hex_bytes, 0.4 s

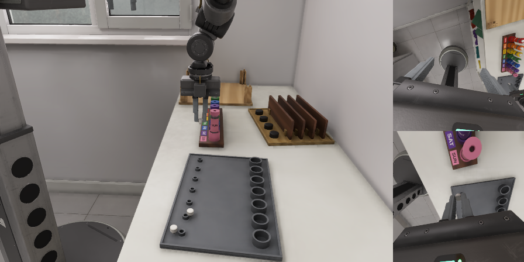R 12 341 826, 0 100 0, 100 0 -6, 13. L -295 55 1279, 0 100 0, 85 0 -52, 110. Camera 473, 0 42 91, 100 0 0

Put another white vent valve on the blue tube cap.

C1090B6AC800800800FFF800801800800800800000
